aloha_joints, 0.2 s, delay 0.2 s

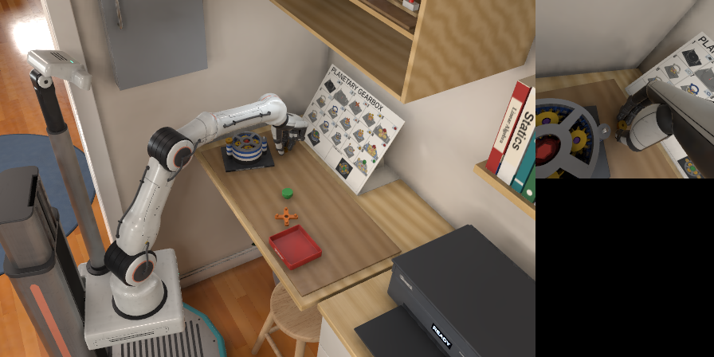R joints -34 27 78 -1 45 -30, 638 445 28, 1 -1 -100, 70 72 0, 17, tips 20 47 176, 34 85 178, 8 86 178, -14 61 79, -31 59 72. Torso joints 269. Base. Camera 215 -1037 1245, 18 73 -67, 97 -23 1
[-0.592, 0.463, 1.368, -0.020, 0.793, -0.521, 0.13, 0.020, 0.047, 0.176, 0.034, 0.085, 0.178, 0.008, 0.086, 0.178, -0.014, 0.061, 0.079, -0.031, 0.059, 0.072, 0.269, 0.000, 0.000, 0.000]

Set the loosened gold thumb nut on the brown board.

[-0.592, 0.463, 1.370, -0.019, 0.790, -0.521, 0.26, 0.021, 0.037, 0.176, 0.034, 0.096, 0.178, 0.009, 0.096, 0.178, -0.014, 0.059, 0.084, -0.031, 0.057, 0.077, 0.269, 0.000, 0.000, 0.000]
